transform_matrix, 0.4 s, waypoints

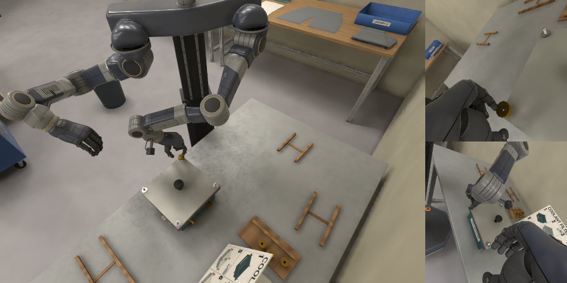R 266 -436 322, 0 -1 -100, 26 97 -1, 40, tips 15 19 124, 21 74 126, 4 74 125, -13 75 122, -28 76 109. L 227 -151 127, -2 0 -100, 5 -100 -1, 20, tips 14 -23 124, 14 -72 125, 6 -43 74, -10 -40 66, -22 -39 60. Base. Camera 855 -88 916, -64 10 -76, 22 97 -5
right matrix: -0.965 0.262 0.000 0.266 0.262 0.965 -0.005 -0.436 -0.001 -0.005 -1.000 0.322; gripper: 0.040; thumb: 0.015 0.019 0.124; index: 0.021 0.074 0.126; middle: 0.004 0.074 0.125; ring: -0.013 0.075 0.122; little: -0.028 0.076 0.109
left matrix: 0.999 0.048 -0.021 0.227 0.049 -0.999 0.004 -0.151 -0.021 -0.005 -1.000 0.127; gripper: 0.020; thumb: 0.014 -0.023 0.124; index: 0.014 -0.072 0.125; middle: 0.006 -0.043 0.074; ring: -0.010 -0.040 0.066; little: -0.022 -0.039 0.060
base: 0.000 0.000 0.000

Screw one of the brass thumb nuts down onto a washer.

right matrix: -0.965 0.262 -0.001 0.266 0.262 0.965 -0.006 -0.436 0.000 -0.006 -1.000 0.322; middle: 0.004 0.073 0.125; little: -0.028 0.077 0.109
left matrix: 0.997 -0.071 -0.015 0.229 -0.071 -0.997 0.006 -0.150 -0.015 -0.004 -1.000 0.128; gripper: 0.018; thumb: 0.015 -0.023 0.124; index: 0.015 -0.068 0.125; little: -0.021 -0.039 0.059
